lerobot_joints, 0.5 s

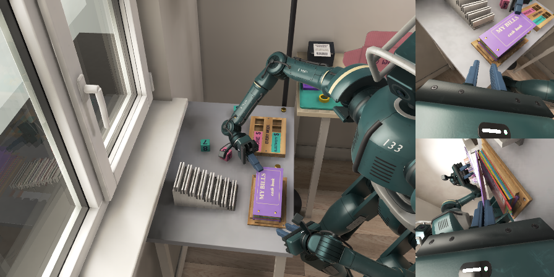R joints 65 70 -115 79 -7 81 -41, 318 -292 66, -18 97 -18, -9 -20 -97, 2. L joints -3 13 -26 122 -132 71 -42, 341 -23 70, 21 -80 -57, -97 -26 0, 25. Torso joints 352. Base. Camera 730 650 1161, -17 -72 -68, -96 28 -5
{"right_j1.pos": 64.9, "right_j2.pos": 69.5, "right_j3.pos": -114.8, "right_j4.pos": 79.1, "right_j5.pos": -6.7, "right_j6.pos": 81.4, "right_j7.pos": -40.9, "right_grip.pos": 2, "left_j1.pos": -2.8, "left_j2.pos": 12.6, "left_j3.pos": -26.2, "left_j4.pos": 122.0, "left_j5.pos": -132.3, "left_j6.pos": 71.1, "left_j7.pos": -41.5, "left_grip.pos": 23, "t1.pos": 352.2, "forward.pos": 0.0, "left.pos": 0.0, "turn_left.pos": 0.0}

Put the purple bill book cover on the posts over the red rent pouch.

{"right_j1.pos": 64.9, "right_j2.pos": 69.5, "right_j3.pos": -114.8, "right_j4.pos": 79.0, "right_j5.pos": -6.7, "right_j6.pos": 81.4, "right_j7.pos": -40.9, "right_grip.pos": 15, "left_j1.pos": -2.8, "left_j2.pos": 12.6, "left_j3.pos": -26.2, "left_j4.pos": 122.0, "left_j5.pos": -132.3, "left_j6.pos": 71.1, "left_j7.pos": -41.5, "left_grip.pos": 23, "t1.pos": 352.2, "forward.pos": -0.1, "left.pos": -0.1, "turn_left.pos": 0.0}
